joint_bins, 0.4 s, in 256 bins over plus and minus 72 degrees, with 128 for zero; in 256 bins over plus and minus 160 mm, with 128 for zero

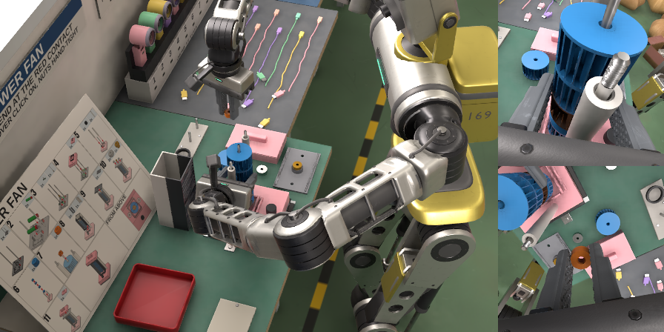R joints 102 30 -94 103 -80 89 21, 416 -85 259, 0 1 -100, 78 -62 -1, 19. L joints 87 33 -119 85 -10 53 -110, 404 13 156, -34 -84 -42, -93 38 0, 54. Torso joints 461. Base. Camera 412 1163 1459, -2 -67 -74, -100 7 -4

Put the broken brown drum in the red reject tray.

122 152 122 133 119 123 130 0 142 132 127 137 130 129 137 114 128 128 128 128
